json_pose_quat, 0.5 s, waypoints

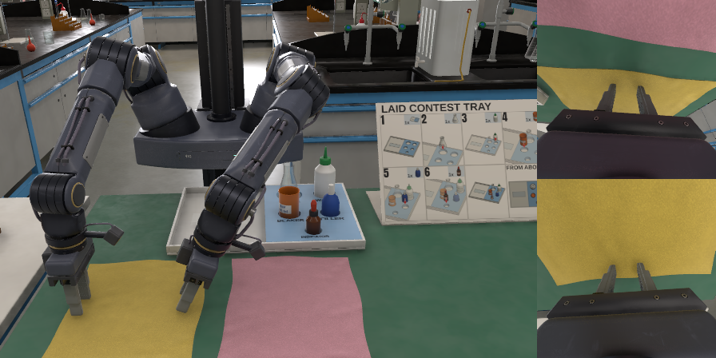R 649 -232 819, 0 0 -100, 100 0 0, 38. L 650 -36 820, -1 -42 -91, 100 0 0, 38. Base. Camera 1425 113 1404, -91 1 -41, 2 100 -2
{"right": {"position": [0.649, -0.232, 0.819], "rotation": [0.000, -0.708, -0.706, 0.001], "gripper": 0.038}, "left": {"position": [0.650, -0.036, 0.820], "rotation": [0.152, 0.691, 0.690, -0.155], "gripper": 0.038}, "base": [0.000, 0.000, 0.000]}

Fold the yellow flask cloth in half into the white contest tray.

{"right": {"position": [0.648, -0.231, 0.815], "rotation": [0.002, -0.709, -0.705, 0.002]}, "left": {"position": [0.651, -0.035, 0.817], "rotation": [0.151, 0.690, 0.690, -0.155]}}
